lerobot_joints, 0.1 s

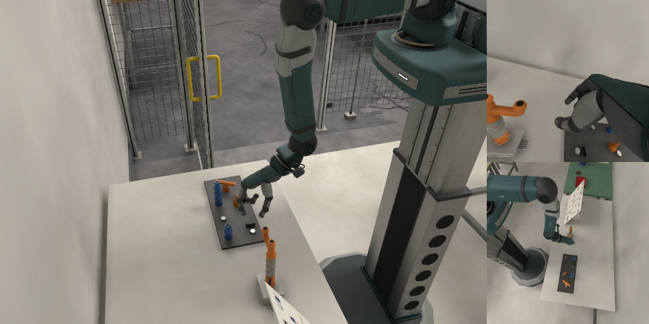R joints -8 81 110 -58 34, 519 100 951, 19 37 -91, 95 -31 7, 20, tips 15 23 124, 15 71 125, 6 43 74. Torso joints 980. Camera 707 887 1740, -16 -78 -60, -98 22 -2
{"j1.pos": -8.4, "j2.pos": 80.8, "j3.pos": 110.0, "j4.pos": -57.9, "j5.pos": 34.1, "grip.pos": 20, "thumb_x.pos": 14.5, "thumb_y.pos": 22.7, "thumb_z.pos": 123.9, "index_x.pos": 14.8, "index_y.pos": 71.2, "index_z.pos": 124.9, "middle_x.pos": 6.2, "middle_y.pos": 43.2, "middle_z.pos": 73.9, "t1.pos": 980.1}

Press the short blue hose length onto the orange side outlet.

{"j1.pos": -4.5, "j2.pos": 86.8, "j3.pos": 106.0, "j4.pos": -62.5, "j5.pos": 40.1, "grip.pos": 20, "thumb_x.pos": 14.7, "thumb_y.pos": 22.6, "thumb_z.pos": 123.9, "index_x.pos": 14.7, "index_y.pos": 70.9, "index_z.pos": 124.8, "middle_x.pos": 5.8, "middle_y.pos": 43.6, "middle_z.pos": 73.6, "t1.pos": 980.1}
